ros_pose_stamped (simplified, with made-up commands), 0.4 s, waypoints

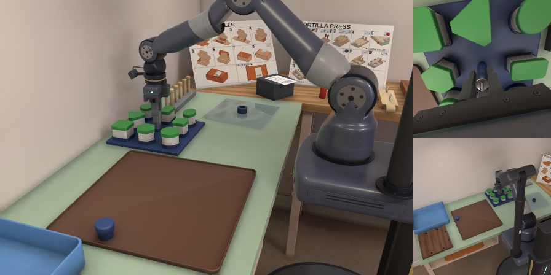R 644 -45 61, 1 0 -100, 18 -98 0, 21. Base. Camera 112 972 537, 30 -85 -44, -94 -33 0
pose: {position: {x: 0.6438, y: -0.0448, z: 0.0613}, orientation: {x: -0.996, y: -0.088, z: -0.005, w: 0.001}}
gripper: {position: 0.0214}
base: {forward: 0.0000, left: 0.0000, turn_left: 0.000}

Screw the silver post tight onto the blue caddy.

pose: {position: {x: 0.6430, y: -0.0454, z: 0.0605}, orientation: {x: -0.994, y: -0.106, z: -0.003, w: 0.001}}
gripper: {position: 0.0318}
base: {forward: 0.0002, left: 0.0000, turn_left: 0.001}
